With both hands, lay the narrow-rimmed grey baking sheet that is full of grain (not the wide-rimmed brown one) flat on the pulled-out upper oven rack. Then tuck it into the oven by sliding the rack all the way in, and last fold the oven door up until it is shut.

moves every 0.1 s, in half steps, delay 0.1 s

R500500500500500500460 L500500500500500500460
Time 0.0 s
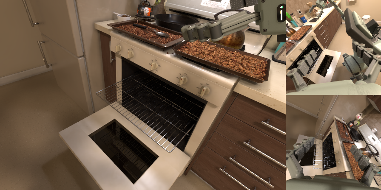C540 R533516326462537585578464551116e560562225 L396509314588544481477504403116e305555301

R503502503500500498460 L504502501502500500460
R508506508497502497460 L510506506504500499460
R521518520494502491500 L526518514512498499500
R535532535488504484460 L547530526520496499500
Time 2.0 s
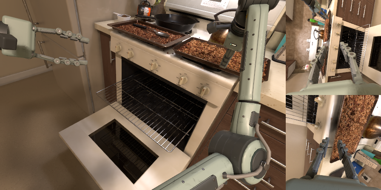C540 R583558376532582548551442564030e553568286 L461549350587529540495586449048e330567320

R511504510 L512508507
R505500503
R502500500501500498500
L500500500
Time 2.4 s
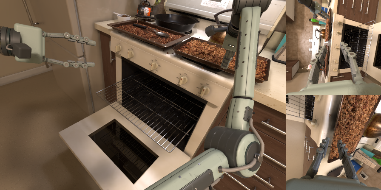C540 R586559378535581546549442565030e551568289 L464551352587527542496588452048e333569322

R500500500
R500502502 L505502503502500500500
R501508504 L512506506506500501500
R506518507 L528518516512498499500
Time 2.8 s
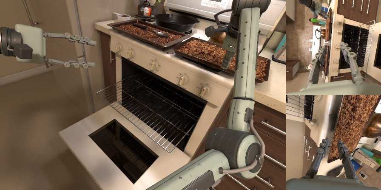C540 R586560378536581547549441565030e552568288 L465552352587526543496589454048e334569322

R509526510 L548530530520494499500
R511530514 L566542538529494499500
R512530516 L577546540534494498500
R512526516 L577546540534492496500
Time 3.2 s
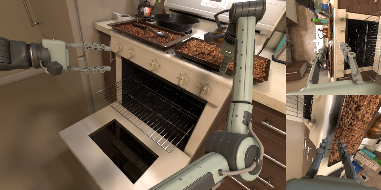C540 R588566381536581547549441564030e552570288 L478560360585517550498596473048e347578326

R511526514 L570542537530492497500
R509520510 L551532527524494498500
R506510507 L528520516516498498500
R501504504 L512510507
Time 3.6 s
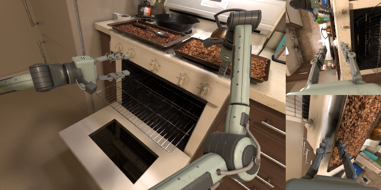C540 R590570383536581547549441565030e552571288 L490566366583506556499599489048e357588326

L505504503502498500500
hold
R500502500
hold
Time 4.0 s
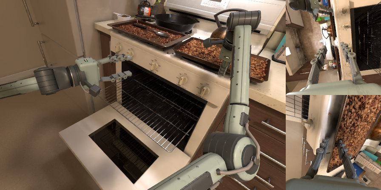C540 R590570383536581547549441564030e551571288 L491567366582505556500600491048e359590326

hold
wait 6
L500500500
R500502500500500500470
hold
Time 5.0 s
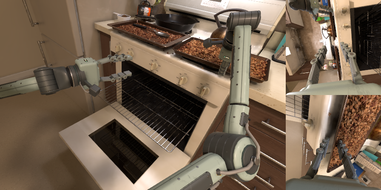C540 R590570383536581547549441564030e552571288 L491567366582505556500600491048e359590326

L503502503
L507504504502500501500
L511506504504500501500
L511506504506500499500e524544488
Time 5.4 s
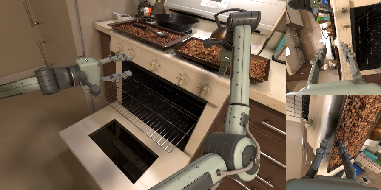C540 R590571383536581547549441564026e552572288 L491568367582505556500600492048e360590326

L512506506506500499500e538576477
L512508507506498501500e547582471
L514508507506498501500e550576466
R497500497 L514508507506498499500e553572461
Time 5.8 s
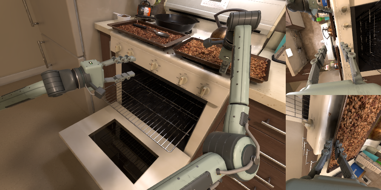C540 R590571383536581546549442565008e551571289 L494569368582502557499600497048e370607320

R491500490 L512508509e549558464
R481500482 L512506509504498499500e541540472
R471500472 L514502509e532524480
R462500462502500500500 L514502509e524510490
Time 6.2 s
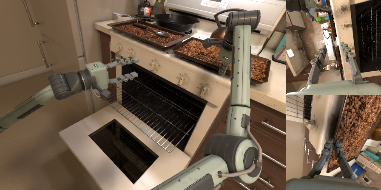C540 R588571381536581546550442565008e552572286 L497571370582501558500600500048e377615315

R457498455 L514500509e516500496
R454494453501502498500 L514500509
R452494454 L514500509
R454494453 L512500509
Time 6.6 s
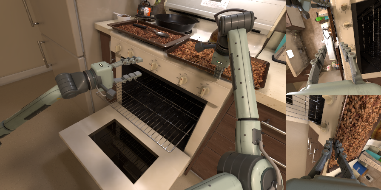C540 R577571370537582545551442564008e558573274 L501571373582500558500600500048e382615314

R454492451502500500500 L512498509
R452492452 L514500509
R452492454 L514500507
R454490453503500497500 L514500507
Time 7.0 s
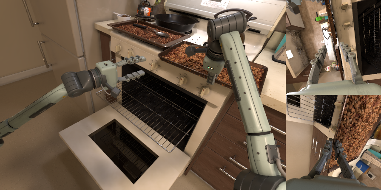C540 R568571361536582544552443564008e560571267 L504571375582500558500600500048e384614314

R459490458 L512500507
R468490467 L508500506
R476490477 L505500505
R486490485504502499500 L505498503
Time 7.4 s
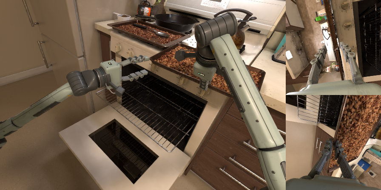C540 R559571352537582544551443564008e562568258 L506571376582500558500600500048e387613314

R494492493
R498494499505500497500
hold
hold
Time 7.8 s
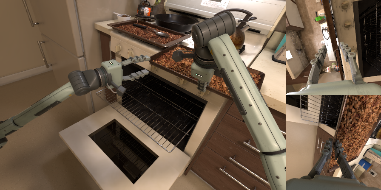C540 R558571350537582544552443563008e562567257 L507571377582500558500600500048e387612315

hold
hold
R500492498
R498488499
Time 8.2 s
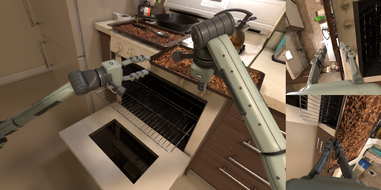C540 R557571350537582544552443563008e562567257 L507571377582500558500600500048e387612315

hold
R498492500
hold
hold
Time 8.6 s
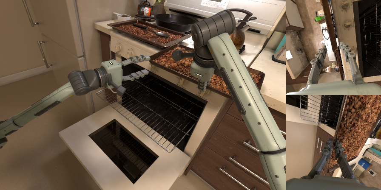C540 R557570350537582544552443563008e562567258 L507571377582500558500600500048e387612315

hold
hold
hold
hold
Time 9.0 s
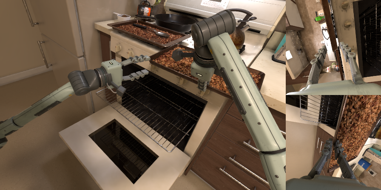C540 R557570350537582544552443563008e562567258 L507571377582500558500600500048e387612315

hold
hold
hold
hold
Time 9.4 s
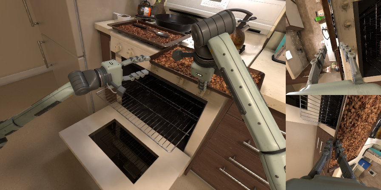C540 R557570350537582544552443563008e562567258 L507571377582500558500600500048e387612315

hold
hold
hold
hold
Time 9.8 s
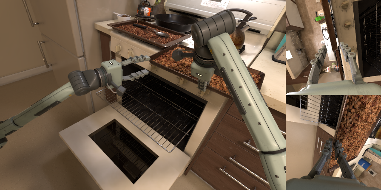C540 R557570350537582544552443563008e562567258 L507571377582500558500600500048e387612315

hold
hold
hold
hold
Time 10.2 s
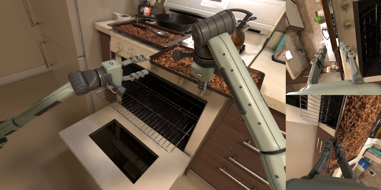C540 R557570350537582544552443563008e562567258 L507571377582500558500600500048e387612315

hold
hold
hold
hold
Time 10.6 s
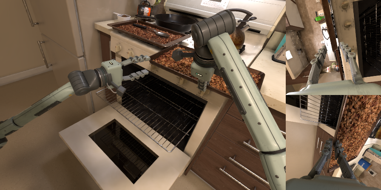C540 R557570350537582544552443563008e562567257 L507571377582500558500600500048e387612315

hold
hold
hold
hold
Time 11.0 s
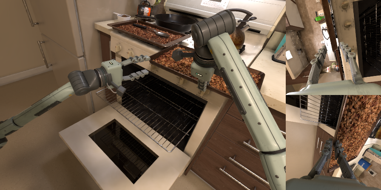C540 R557570350537582544552443563008e562567257 L507571377582500558500600500048e387612315

hold
hold
hold
hold
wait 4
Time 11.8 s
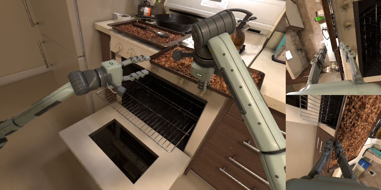C540 R557570350537582544552443563008e562567257 L507571377582500558500600500048e387612315

hold
hold
hold
hold
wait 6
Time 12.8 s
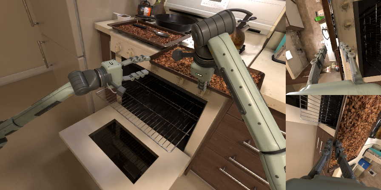C540 R557570350537582544552443563008e562567257 L507571377582500558500600500048e387612315

hold
hold
hold
hold
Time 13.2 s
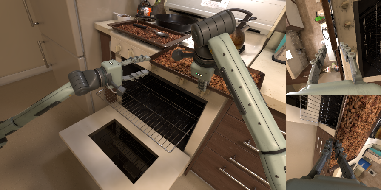C540 R557570350537582544552443563008e562567257 L507571377582500558500600500048e387612315

hold
L504500501
L514500505e522506491
L526500513500498500500e553514473
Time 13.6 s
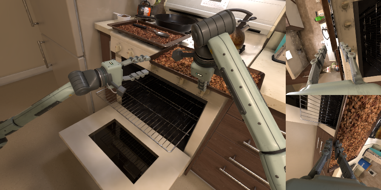C540 R557570350537582544552443563008e562567258 L508571377582500558500600500048e389612314

L536502520e571516463
L540502523e562496475
L541502525e537472500
L537498526e521456518
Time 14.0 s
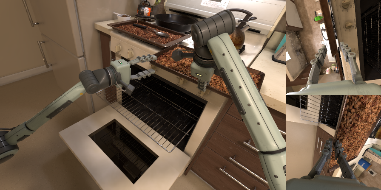C540 R557570350537582544552443563008e562567258 L515572381581501558500600500048e400613309

L535500525e510450524
L523498519e503458520
L511496510e499474513
L503498503e497488507
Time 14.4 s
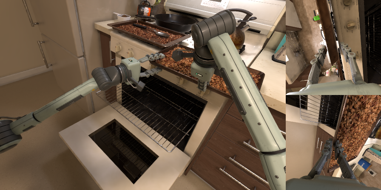C540 R557570350537582544552443563008e562567257 L522572387581500559500600500048e403603313

L500500502e499496502
Le500498500
hold
hold
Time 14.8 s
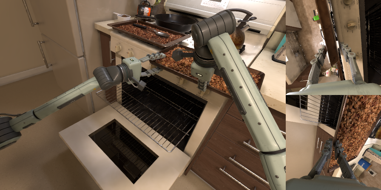C540 R557570350537582544552443563008e562567257 L523572387581500559500600500048e403602314

hold
hold
hold
hold
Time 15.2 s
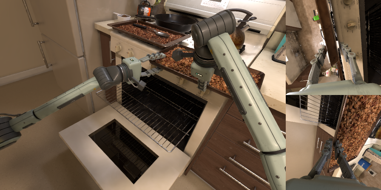C540 R557570350537582544552443563008e562567257 L523572387581500559500600500048e403602314

L500498498500498500460
L500498498500498500460
L500498498500500500460
hold
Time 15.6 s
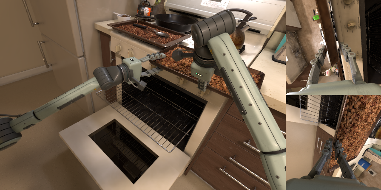C540 R557570350537582544552443563008e562567257 L523572387581500559500600500048e403602314

L500500500502500500460
L500500500502500500464
hold
hold
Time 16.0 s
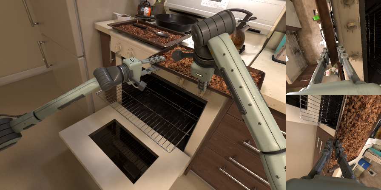C540 R557570350537582544552443564008e562567257 L523572387581500559500600500021e403602314

hold
L500496498502500500500
hold
hold
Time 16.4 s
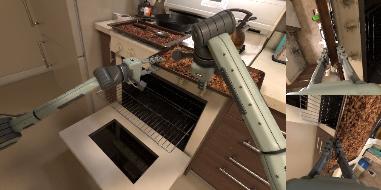C540 R557570350537582544552443564008e562567257 L523572387581501559499600499020e403602314

hold
hold
L498496499
hold
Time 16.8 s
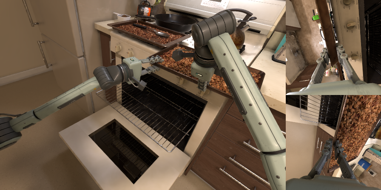C540 R557570350537582544552443564008e562567257 L523572387581501559499600499019e403602314

hold
L500496498
hold
hold
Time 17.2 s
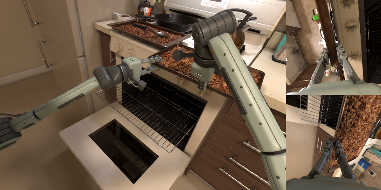C540 R557570350536582544552443563008e562567257 L523572387580501559499600499019e403602314

hold
hold
hold
hold
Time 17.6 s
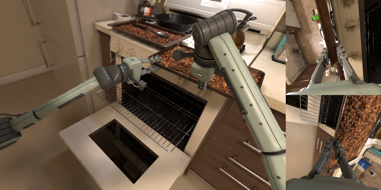C540 R557570350536582544552443563008e562567257 L523572387580501559499600499018e403602314

hold
hold
hold
hold
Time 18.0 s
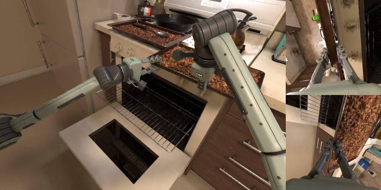C540 R557570350536582544552443563008e562567257 L523572387580501559499600499018e403602314

hold
hold
hold
hold
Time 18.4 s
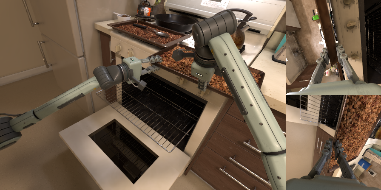C540 R557570350536582544552443563008e562567257 L523572387580501559499600499018e403602314

hold
hold
hold
hold
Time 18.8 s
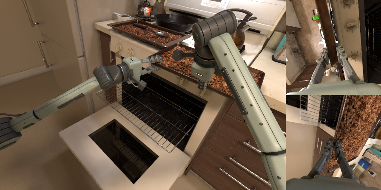C540 R557570350536582544552443563008e562567257 L523572387580501559499600499018e403602314

hold
hold
hold
hold
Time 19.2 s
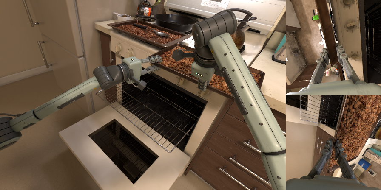C540 R557570350536582544552443563008e562567257 L523572387580501559499600499018e403602314

hold
hold
hold
hold
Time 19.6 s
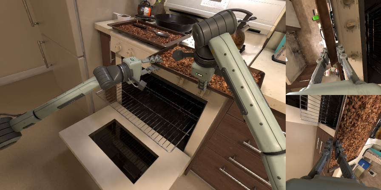C540 R557570350536582544552443563008e562567257 L523572387580501559499600499018e403602314

hold
hold
hold
hold
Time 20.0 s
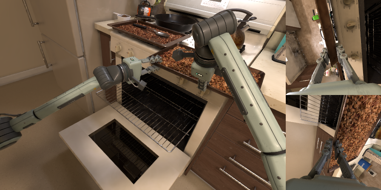C540 R557570350536582544552443563008e562567257 L523572387580501559499600499018e403602314

hold
hold
hold
hold
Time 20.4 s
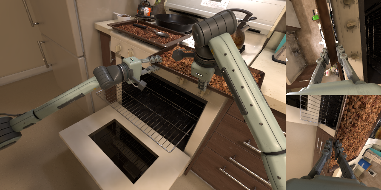C540 R557570350536582544552443563008e562567257 L523572387580501559499600499018e403602314

hold
hold
hold
hold
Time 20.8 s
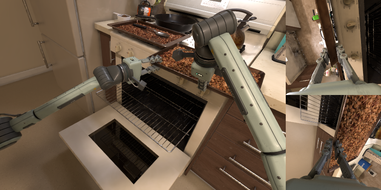C540 R557570350536582544552443563008e562567257 L523572387580501559499600499018e403602314

hold
hold
hold
hold
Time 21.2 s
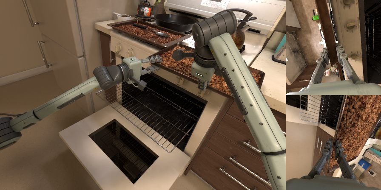C540 R557570350536582544552443563008e562567257 L523572387580501559499600499018e403602314

hold
hold
hold
hold
